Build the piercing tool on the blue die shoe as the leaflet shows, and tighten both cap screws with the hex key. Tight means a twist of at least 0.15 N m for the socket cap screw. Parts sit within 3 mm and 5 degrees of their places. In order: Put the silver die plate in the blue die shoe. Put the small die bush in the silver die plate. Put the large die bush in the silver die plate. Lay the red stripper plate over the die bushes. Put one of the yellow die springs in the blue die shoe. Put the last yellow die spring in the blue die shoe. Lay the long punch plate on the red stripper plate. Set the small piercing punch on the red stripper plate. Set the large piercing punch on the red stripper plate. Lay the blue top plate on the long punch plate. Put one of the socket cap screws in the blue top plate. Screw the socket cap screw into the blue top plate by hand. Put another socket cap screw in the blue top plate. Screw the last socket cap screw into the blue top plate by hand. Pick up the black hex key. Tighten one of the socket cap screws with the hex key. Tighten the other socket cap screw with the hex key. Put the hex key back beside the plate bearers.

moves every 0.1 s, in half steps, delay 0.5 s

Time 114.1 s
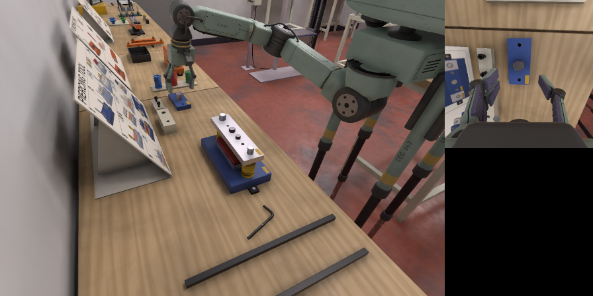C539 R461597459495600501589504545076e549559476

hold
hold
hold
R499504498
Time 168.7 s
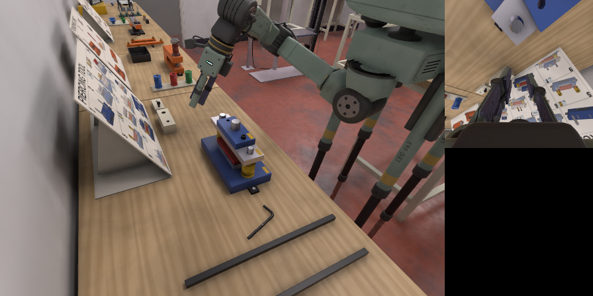C539 R480579402459591498487492401029e549558476

R443526562534438496500
R445526564531436485500
R443530565528434473500
R443530562521434463500
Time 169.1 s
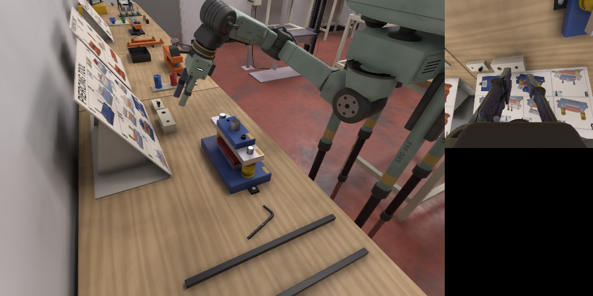C539 R468585416457590503531518407029e551561478

R445528561514434458500
R452524556509438457500
R459522549502446462500
R471514532500462473500
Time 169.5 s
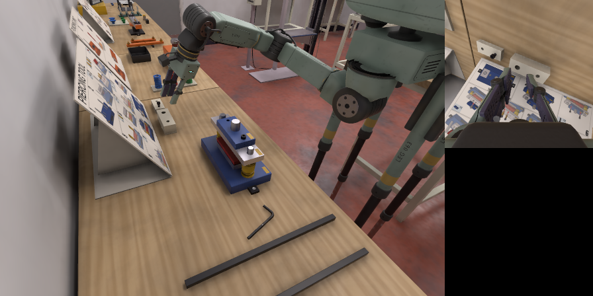C539 R456590429463593505570531436029e548562476

R484508516500478486500
R493500507501490494500
R497500502
hold
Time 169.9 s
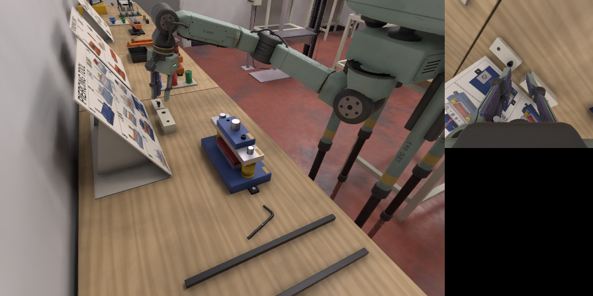C539 R446596442490600501597510476029e534561461

hold
R500510500
R499522498
R497530500501500502500
